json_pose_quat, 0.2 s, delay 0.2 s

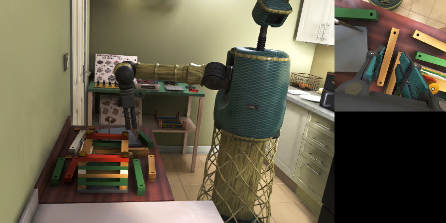R 511 -545 159, -8 16 -98, 91 42 0, 36. Base. Camera 1750 -95 626, -93 -21 -29, -25 97 9
{"arm": {"position": [0.511, -0.545, 0.159], "rotation": [0.074, -0.536, -0.840, -0.046], "gripper": 0.036}, "base": [0.000, 0.000, 0.000]}

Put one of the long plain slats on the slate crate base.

{"arm": {"position": [0.510, -0.541, 0.071], "rotation": [0.073, -0.535, -0.840, -0.047]}}
